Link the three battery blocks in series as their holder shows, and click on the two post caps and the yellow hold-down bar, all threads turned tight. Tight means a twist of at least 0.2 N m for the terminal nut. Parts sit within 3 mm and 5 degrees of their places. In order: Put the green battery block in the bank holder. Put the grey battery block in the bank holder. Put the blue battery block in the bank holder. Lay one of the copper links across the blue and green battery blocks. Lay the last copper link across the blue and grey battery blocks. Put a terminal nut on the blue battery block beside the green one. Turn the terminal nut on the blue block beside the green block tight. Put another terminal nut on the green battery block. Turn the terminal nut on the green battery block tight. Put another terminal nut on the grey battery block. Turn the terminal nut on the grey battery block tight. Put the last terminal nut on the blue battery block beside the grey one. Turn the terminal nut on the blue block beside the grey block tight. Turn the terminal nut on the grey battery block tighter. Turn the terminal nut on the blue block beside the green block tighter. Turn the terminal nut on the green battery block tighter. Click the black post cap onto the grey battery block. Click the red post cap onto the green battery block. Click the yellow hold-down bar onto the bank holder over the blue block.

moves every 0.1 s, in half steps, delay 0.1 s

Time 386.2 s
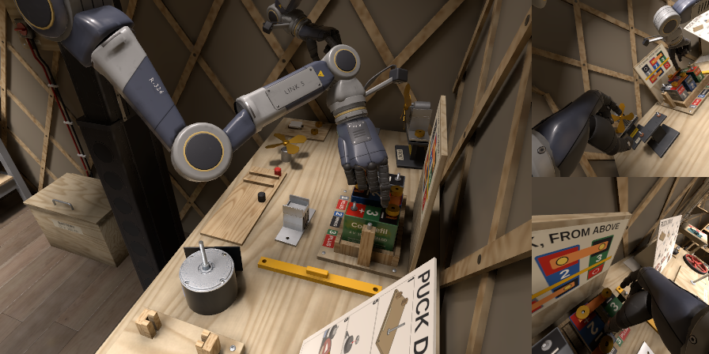C535 R545601387530595503512500401047t515503625i515585625m506544574r490540566l479539559e461577370 L543577495536585463441552561031t515485625i515422625m506457574r490459566l478461559e537500484

R409500561505462484500t500506500i500488500e384554508
R411498560506472485500t500508500i500495500e389546528
R411500560503480490500t500509500i500495500e395536545
R411500560502488495500t500509500e394528566
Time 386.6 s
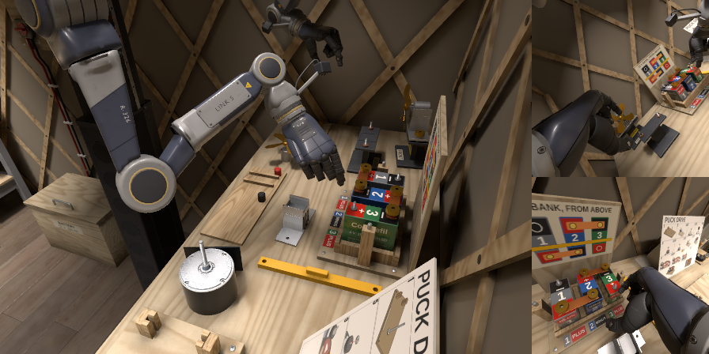C535 R526601401539591515537500407033t515510625i515573626m506544574r490540566l479539559e435587376 L543577495537585463441552561031t515485625i515422625m506457574r490459566l478461559e537500484

R427500553503494497500t500509500e384520606
R444498540503496497500t500500499i500497499e381502632
R448502533499496498500t501508498i501490498m500500499r500501499l500500499e394486611
R450500532499496498500t500505500i499500500m500499500r499500500l500500501e419478570
